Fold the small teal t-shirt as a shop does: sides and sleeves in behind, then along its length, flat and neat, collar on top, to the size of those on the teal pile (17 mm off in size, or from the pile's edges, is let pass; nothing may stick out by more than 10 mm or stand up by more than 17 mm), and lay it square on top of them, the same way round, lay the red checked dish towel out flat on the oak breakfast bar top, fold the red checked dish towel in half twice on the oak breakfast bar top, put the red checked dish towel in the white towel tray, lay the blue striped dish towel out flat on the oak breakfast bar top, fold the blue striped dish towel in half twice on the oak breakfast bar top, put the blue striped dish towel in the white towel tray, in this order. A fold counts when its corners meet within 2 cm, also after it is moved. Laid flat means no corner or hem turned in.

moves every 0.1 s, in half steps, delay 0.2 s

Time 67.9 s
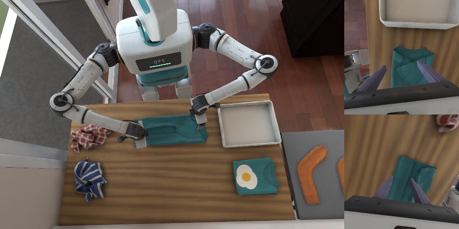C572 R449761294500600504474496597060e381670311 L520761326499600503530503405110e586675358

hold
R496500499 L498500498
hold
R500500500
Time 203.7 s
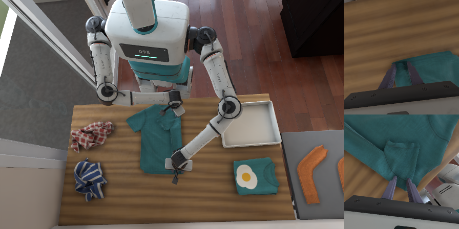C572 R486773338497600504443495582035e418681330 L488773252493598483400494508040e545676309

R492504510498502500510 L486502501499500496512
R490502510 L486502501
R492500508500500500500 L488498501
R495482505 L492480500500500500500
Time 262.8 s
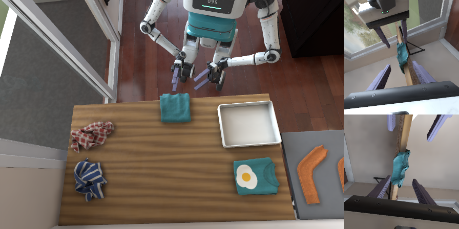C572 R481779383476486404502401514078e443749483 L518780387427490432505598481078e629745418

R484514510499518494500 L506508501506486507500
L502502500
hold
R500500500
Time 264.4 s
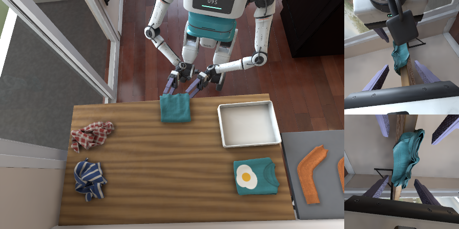C572 R469777363463486408500401516092e449750472 L502777364435489425500599485092e611747413

R497490507500500500488e486492501 L495492507500500500488
R500492516 L501490514
R498492517500500500493 L501492514500500498489
R500492516 L500492516
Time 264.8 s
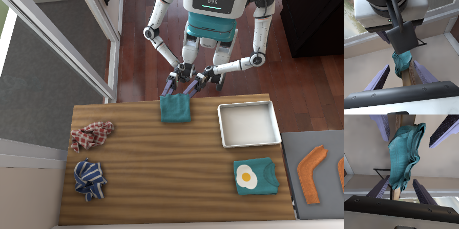C572 R468776362463486408499401516080e447749471 L500776364435489425500599485080e610747413

R499490515500500500492 L499490515500500500491
R499490506502500502500 L500490508502500502500
R500490500504500501491 L500492500504500501491
R500490498506500501500 L500490498506502501500
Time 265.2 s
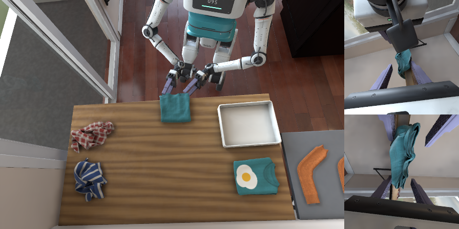C572 R468774365463486408499401515067e446749473 L500774367435489425501599485066e611748414

R499492496506500501491 L499490496506500501492
R501492496506500501500 L500492498506500501500
R502492498508500500491 L500492498508500500491
R502490498506500501500 L501490496506500501500
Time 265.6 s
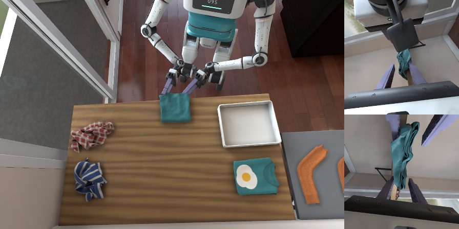C572 R467772364463490408500401510049e444748474 L500772366435492425500599489049e613747413

R500490498506500501500 L500492498506500501500
L500496498
L500498500
hold
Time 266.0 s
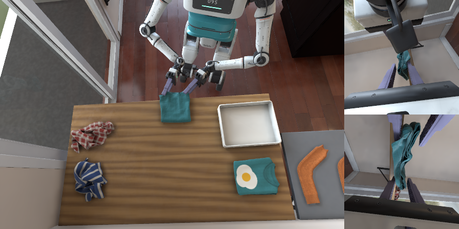C572 R468770364463495407500400505040e442746474 L500770366435496424500600495040e614746412

hold
R500504500502500500492 L500504500502500500492
R500508500502500500485 L500508500502500500484
R500508500502500500500 L500508500502500500500e497496497
R500508500504500501477 L500508502504500501477e497496495
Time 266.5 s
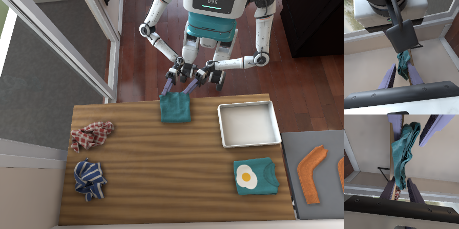C572 R468771364463496407500400504040e442746474 L500771366435497424500600496040e614746412

R500508500504500501500 L500508500504500501500e500500498
R500508500504500499491 L500508500504500499491
R500508500 L500508500504500499500
R500508500502500500497 L500508500
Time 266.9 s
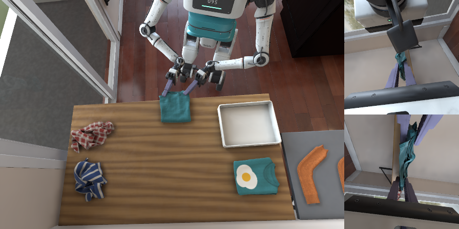C572 R468772364463498407500400502010e442747475 L500773366435499424500600498009e614746412

R500506500
hold
hold
L500500500500500500504
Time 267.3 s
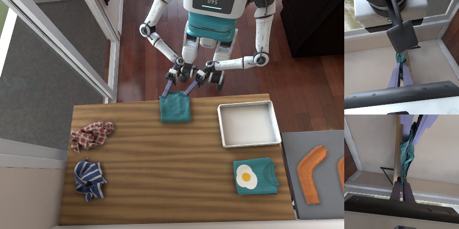C572 R468774364463500407500400501008e442747475 L500774366435500424500600500009e614746412

L500500500500500500495
hold
hold
L500500500500500500494
L500500500500500500494
L500500500500500500494
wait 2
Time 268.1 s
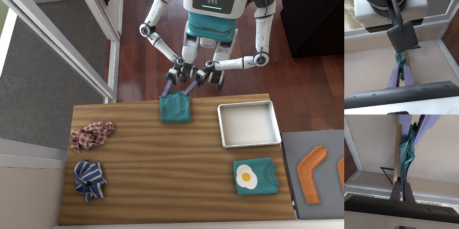C572 R467774364463500407500400501008e442747475 L500774366435500424500600499013e614746412

hold
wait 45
R500488498513500501500 L502488498513500501500
R499474496523500501500 L501474496523500501500
R499468496527500502500 L499468496527500500500
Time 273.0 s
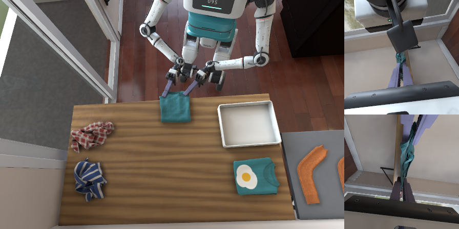C572 R467773364463503407500400497008e441746475 L500773366435503424500600503008e615746412

R500470498529500502500 L499468496527500502500
R500468498527500502500 L501468496527500502500
R501470496527500502500 L499468496527500502500
R501472494527500500500 L500470492527500502500
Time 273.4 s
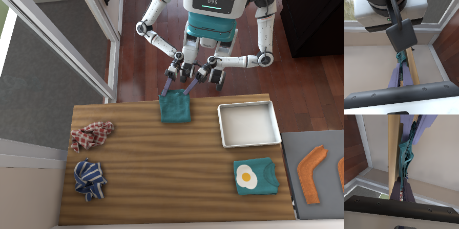C572 R467767363463520409501402478008e437743474 L500767365435516426499598521008e618743409

R500472492527500500500 L500472492527500502500
R500472492527500502500 L500472492527500502500
R500472492527500502500 L500472492529500500500
R500472492527500500500 L500472492529500500500e499460467
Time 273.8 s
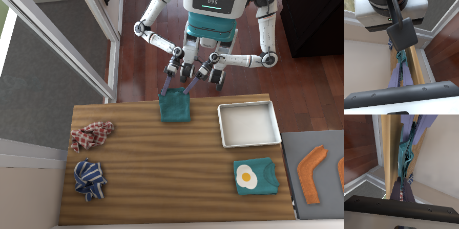C572 R467760362462538415502409459008e435739468 L500760364434530431498591541008e619737404

R500472492529500500500 L500472492527500502500e499460469
R502472491529500502500 L500474492527500502500
R502472491527500502500e511468448 L502472491527500500500
R504472489527498502500 L505470493527496502500
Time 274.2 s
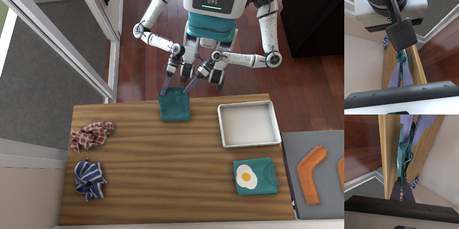C572 R468754360462555425502420440008e436734459 L500753362434543439498580559008e620729397

R507468486527494502500 L507468492529492502500
R509466484527492502500 L509468494529492502500
R511466483528490504500 L509466494528492504500
R511466483528490504500 L509466494528490504500
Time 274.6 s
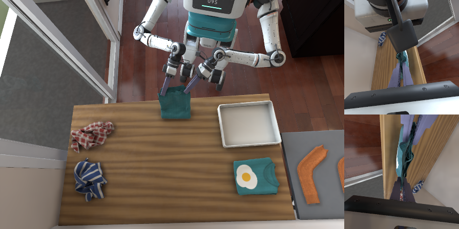C572 R469746357464570438507436423008e440725444 L502745360436556448494564576008e619720392

R511468485525492503500 L509466494527490502500
R511468485525492503500 L509466494527492502500
R511466485525490503500 L509468496526490505500
R518466488524486505500 L513468503524486505500
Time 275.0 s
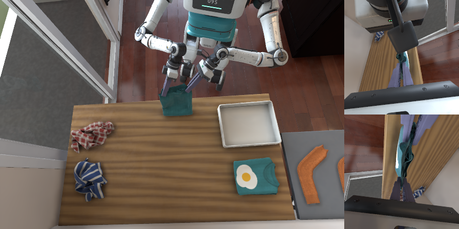C572 R471739353466581452514453413008e446715434 L504738359438565456486547587008e618714389

R523468493520482506500e523450466 L517468511522484505500
R525468494518482506500e514442472 L520468514520482506500
R525470494518482508500e517436474 L519470512518480506500
R525470494518482508500e520438477 L517470513518480508500
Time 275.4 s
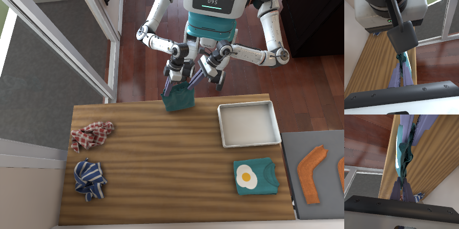C572 R475732351468586461525467409008e450707428 L507732360440569460476532591008e618712388

R525470494520480506500e524438478 L518470515520482508500
R525468492520480506500e527438482 L519468512520482506500
R523470493517482504500e529444483 L517470513518482506500
R516482497509490502500 L510484508511490504500
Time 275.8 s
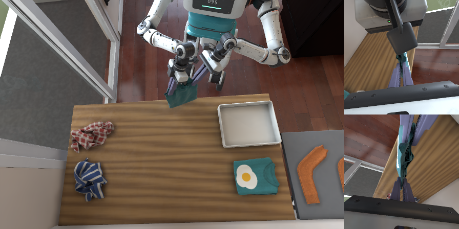C572 R482725349468590470541485410008e456690421 L512724363442572461459515590008e618709387

R506494499502496502500 L502496502
R500500500
L500500500
hold
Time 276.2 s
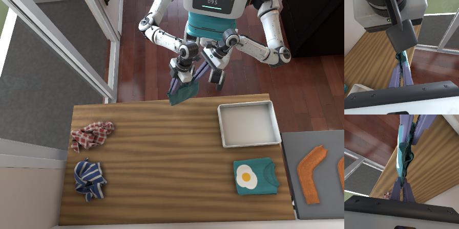C572 R484722349468591473546490412008e458686420 L513722364443573462455510589008e617708386

hold
L500500500500498500500
hold
hold
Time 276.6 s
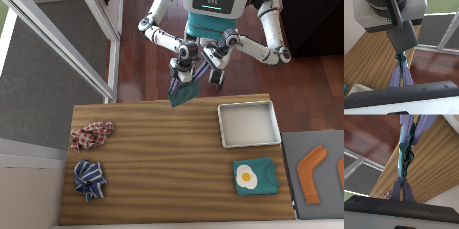C572 R484722349468591473546490412008e458686420 L513722364443573462455511588008e617708386

hold
hold
hold
hold
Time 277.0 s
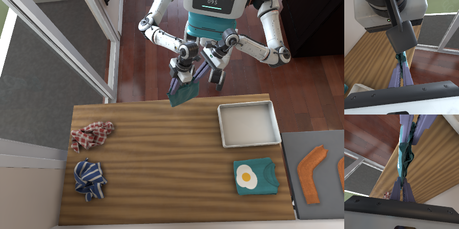C572 R484722349468591473546490412008e458686420 L513722364443573462454511588008e617708386

hold
hold
hold
R484486491504492501500 L478488501503492503500
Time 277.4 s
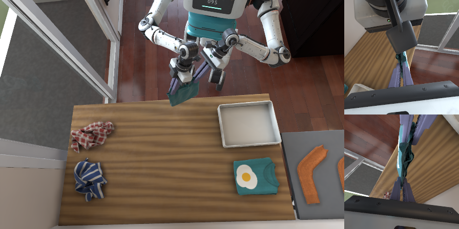C572 R484722349468591473546490412008e458686420 L513721364443573462454511588008e617708386

R468474485507482505500e485458507 L455474502507482505500
R459468482507478505500 L446468504507478505500
R462468484507478505500 L447468502508478507500
R465470483508478507500 L449468501508478507500
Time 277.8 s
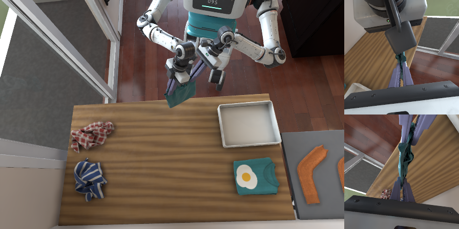C572 R479719347468591473553494416008e457682421 L506718364445573459447507584008e611706385

R463468482506478507500 L449468501508478507500
R463468482505478505500 L449468503506478507500
R462470484505480505500 L448472504505480505500
R463480490505482505500 L448482504505482505500
